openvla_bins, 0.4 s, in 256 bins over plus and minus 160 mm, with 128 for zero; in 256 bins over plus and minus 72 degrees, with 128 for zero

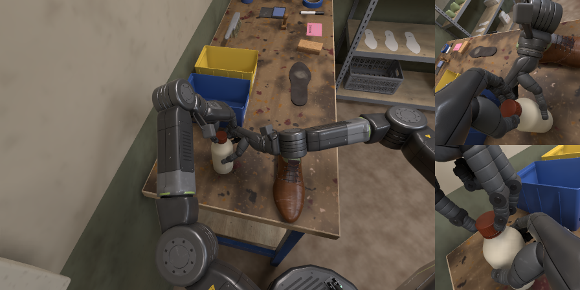R 12 20 761, -76 56 32, -33 -76 56, 57, tips 16 11 124, 21 82 125, 3 85 125, -13 83 121, -28 79 109. L 13 -27 695, 5 58 81, -82 49 -29, 24, tips 16 -25 124, 24 -63 125, 6 -66 125, -10 -40 62, -20 -39 56. Camera 721, -6 -58 -81

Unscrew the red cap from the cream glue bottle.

128 128 128 128 128 128 114 128 128 128 128 128 128 128 128 128 128 128 128 128 128 128 126 127 128 128 124 122 24 128 128 128 128 128 128 128 128 128 128 128 127 128 128 126
